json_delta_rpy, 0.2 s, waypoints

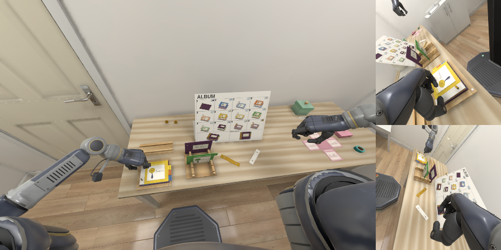R 324 -508 240, 0 -1 -100, 49 87 0, 13, tips 17 27 107, 18 67 108, 6 43 74, -10 40 66, -21 39 60. L 362 190 66, 0 0 -100, 4 100 0, 14, tips 18 -26 107, 17 -68 109, 6 -43 75, -10 -40 66, -22 -38 59. Base. Camera 108 -11 676, 63 -8 -77, -13 -99 0

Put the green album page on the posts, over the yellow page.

{"right": {"position": {"x": 0.2, "y": 0.0, "z": -0.1}, "thumb": {"thumb_x": 0.0, "thumb_y": -0.1, "thumb_z": 0.3}, "index": {"index_x": 0.0, "index_y": -0.3, "index_z": 0.0}, "middle": {"middle_x": 0.0, "middle_y": 0.1, "middle_z": 0.0}, "ring": {"ring_x": 0.0, "ring_y": 0.1, "ring_z": -0.3}, "little": {"little_x": 0.3, "little_y": -0.1, "little_z": 0.0}}, "left": {"position": {"x": 0.0, "y": 0.0, "z": -0.1}, "grip": 0.56, "thumb": {"thumb_x": 0.0, "thumb_y": 25.0, "thumb_z": 17.0}, "index": {"index_x": 1.0, "index_y": -30.0, "index_z": 16.0}, "middle": {"middle_x": -2.0, "middle_y": -22.0, "middle_z": 42.0}, "ring": {"ring_x": -0.2, "ring_y": 0.3, "ring_z": -0.1}, "little": {"little_x": 0.2, "little_y": 0.0, "little_z": 0.0}}}
